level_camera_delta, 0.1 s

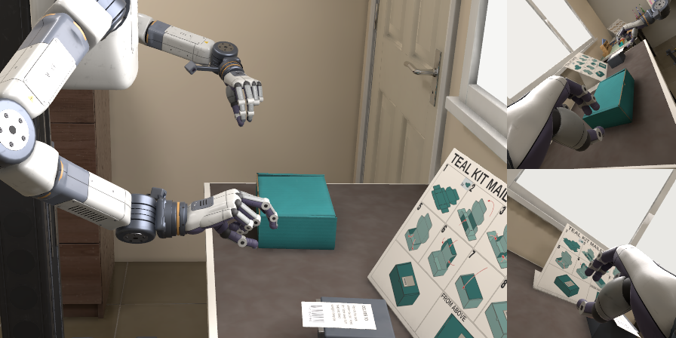R 33 585 1247, 80 59 8, 60 -80 0, 38, tips 16 21 124, 24 74 125, 6 74 125, -10 40 66, -21 39 59. L -6 552 1831, 20 85 -49, -31 53 79, 26, tips 15 -26 124, 24 -67 126, 7 -67 125, -10 -40 66, -21 -39 59. Base. Camera 720, 1 35 94, 100 -3 0

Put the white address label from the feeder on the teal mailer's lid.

R505501446498504494494t500503500i500497500m500497500r499500500l500500500 L500500500500500500499t500500500r500500500l500500499 B500500500
